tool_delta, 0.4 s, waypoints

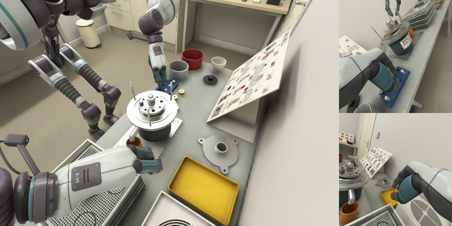R -62 360 135, 36 88 32, 89 -43 16, 15, tips 21 40 153, 30 76 154, 6 75 154. L -49 483 581, 3 100 -9, -36 9 93, 12, tips 21 -35 153, 23 -81 155, 9 -54 93. Base. Camera 540, 0 77 63, 100 -1 0

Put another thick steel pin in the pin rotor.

R500500500t500500500i500500500m500500500 L500501515500500501494t500496500i501505500m500500499 B500500500
